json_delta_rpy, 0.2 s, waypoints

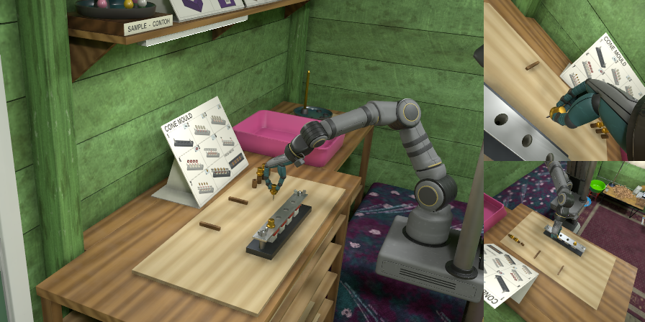R 515 221 142, 0 0 -100, 100 -1 0, 11, tips 13 26 105, 18 49 106, 3 50 105. Base. Camera -5 1626 854, 38 -84 -39, -90 -43 5

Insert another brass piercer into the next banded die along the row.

{"arm": {"position": {"x": -38.1, "y": 50.1, "z": -5.2}, "rotation": {"roll": 0.1, "pitch": 0.2, "yaw": 0.0}, "grip": 0.00, "thumb": {"thumb_x": 1.6, "thumb_y": 11.5, "thumb_z": -3.1}, "index": {"index_x": -0.7, "index_y": -7.6, "index_z": -2.8}, "middle": {"middle_x": 0.4, "middle_y": -3.7, "middle_z": -1.4}}, "base": {"forward": 0.0, "left": -0.1, "turn_left": 0.0}}
